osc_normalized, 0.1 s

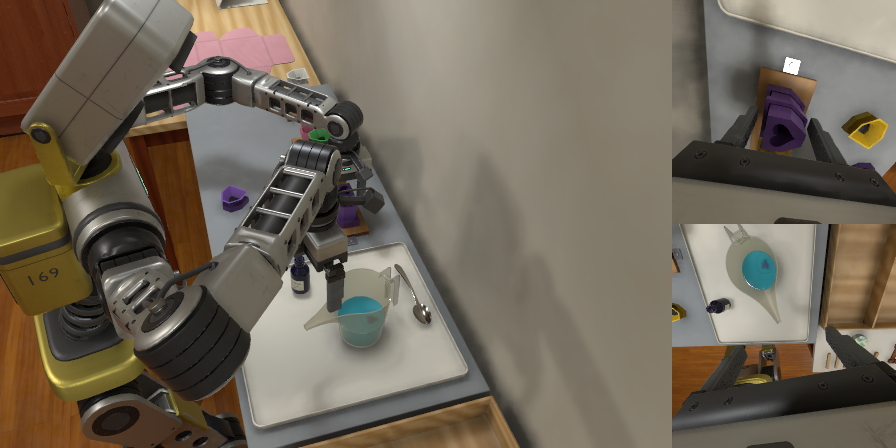R 295 -276 1121, 0 0 -100, 0 -100 0, 110. L 512 44 928, 0 0 -100, -98 19 0, 69. Base. Camera 45 -815 1806, 33 63 -70, 89 -46 1

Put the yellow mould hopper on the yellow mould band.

[0.000, 0.000, 0.000, 0.000, 0.000, 0.000, -1.00, 0.000, 0.000, 0.003, 0.000, 0.000, 0.000, -0.26, 0.000, 0.000, 0.000]
